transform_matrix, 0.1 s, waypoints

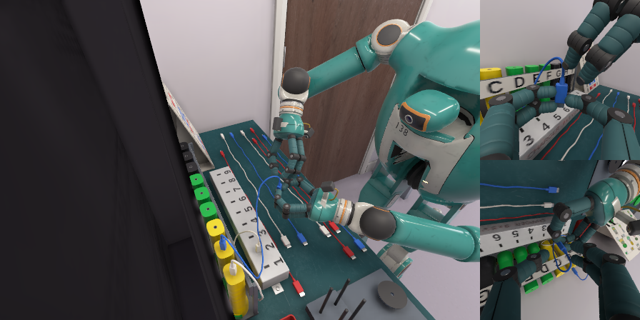R 515 -103 204, 47 49 -73, -14 86 48, 32, tips 0 -25 146, 12 24 147, -12 24 147. L 539 -86 164, 58 -82 0, -82 -58 2, 10, tips 0 15 129, 12 -12 131, -12 -11 130. Base. Camera 808 253 633, -34 -68 -65, -88 47 -4
right matrix: -0.870 -0.139 0.473 0.515 0.127 0.864 0.487 -0.103 -0.477 0.483 -0.734 0.204; gripper: 0.032; thumb: 0.000 -0.025 0.146; index: 0.012 0.024 0.147; middle: -0.012 0.024 0.147
left matrix: 0.015 -0.817 0.576 0.539 0.014 -0.576 -0.817 -0.086 1.000 0.020 0.003 0.164; gripper: 0.010; thumb: 0.000 0.015 0.129; index: 0.012 -0.012 0.131; middle: -0.012 -0.011 0.130
base: 0.000 0.000 0.000

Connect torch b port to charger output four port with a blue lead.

right matrix: -0.870 -0.139 0.473 0.516 0.127 0.864 0.488 -0.102 -0.476 0.485 -0.734 0.202; index: 0.012 0.024 0.146; middle: -0.012 0.025 0.147
left matrix: 0.015 -0.816 0.578 0.539 0.015 -0.578 -0.816 -0.087 1.000 0.021 0.004 0.164; gripper: 0.000; thumb: 0.000 0.007 0.125; index: 0.012 -0.004 0.127; middle: -0.012 -0.005 0.127
base: -0.001 0.000 0.000
